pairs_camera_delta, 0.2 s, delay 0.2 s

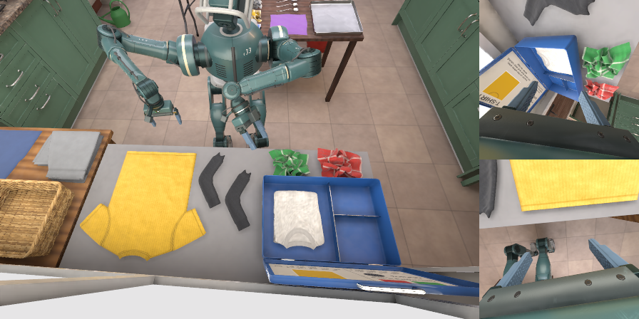R -335 -171 994, 5 46 89, -100 9 1, 110. L 73 -72 818, 49 82 30, 54 -55 64, 80. Base. Camera 1725, -5 -46 -89

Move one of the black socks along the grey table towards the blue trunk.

R: position x=+0 y=+0 z=+0 | L: position x=-7 y=+8 z=+21 rotation rx=+1.4 ry=-14.2 rz=-7.7 grip=-7
